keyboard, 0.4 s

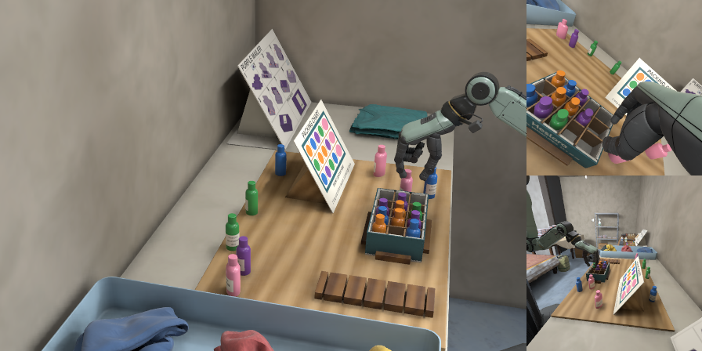R 375 768 1491, -4 100 1, -98 -4 20, 16, tips 19 32 148, 20 81 150, 8 52 89, -13 49 80. Base. Camera 908, 0 46 89, 100 0 0

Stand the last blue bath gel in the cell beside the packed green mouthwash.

> d33 w46 e25
